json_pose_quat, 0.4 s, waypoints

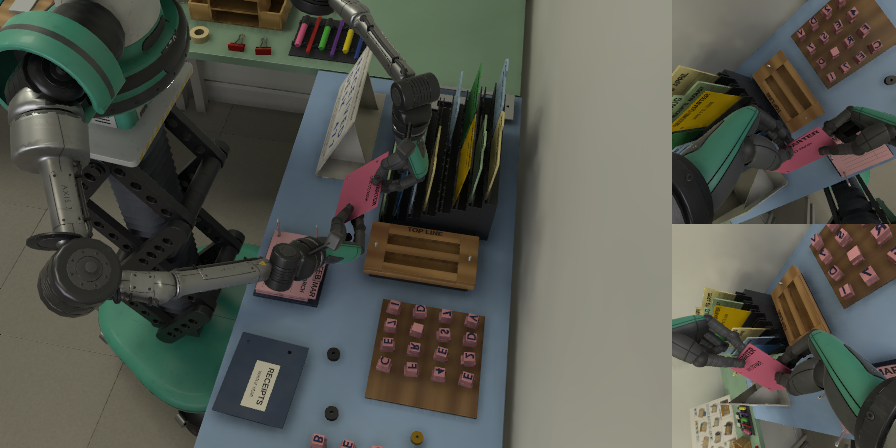R 454 -73 152, -6 100 -4, 72 2 -69, 0, tips 15 39 124, 24 51 126, 6 51 125, -10 41 62, -21 39 56. L 496 -25 198, -63 -5 -77, -77 -6 63, 0, tips 15 -39 124, 24 -52 125, 6 -53 125, -10 -42 56, -22 -41 51. Base. Camera 630 -882 1184, -15 59 -79, 97 25 0
{"right": {"position": [0.454, -0.073, 0.152], "rotation": [0.645, -0.654, -0.304, -0.252], "gripper": 0.000, "thumb": [0.015, 0.039, 0.124], "index": [0.024, 0.051, 0.126], "middle": [0.006, 0.051, 0.125], "ring": [-0.010, 0.041, 0.062], "little": [-0.021, 0.039, 0.056]}, "left": {"position": [0.496, -0.025, 0.198], "rotation": [0.248, 0.692, -0.638, -0.228], "gripper": 0.000, "thumb": [0.015, -0.039, 0.124], "index": [0.024, -0.052, 0.125], "middle": [0.006, -0.053, 0.125], "ring": [-0.010, -0.042, 0.056], "little": [-0.022, -0.041, 0.051]}, "base": [0.000, 0.000, 0.000]}

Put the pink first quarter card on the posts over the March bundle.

{"right": {"rotation": [0.646, -0.652, -0.306, -0.253], "gripper": 0.001, "thumb": [0.016, 0.051, 0.119], "index": [0.022, 0.044, 0.123], "middle": [0.006, 0.047, 0.123], "ring": [-0.010, 0.041, 0.058], "little": [-0.021, 0.040, 0.053]}, "left": {"gripper": 0.005, "thumb": [0.015, -0.036, 0.125], "index": [0.024, -0.055, 0.125], "middle": [0.006, -0.057, 0.126], "ring": [-0.011, -0.042, 0.057], "little": [-0.021, -0.040, 0.052]}, "base": [0.000, 0.000, -0.001]}
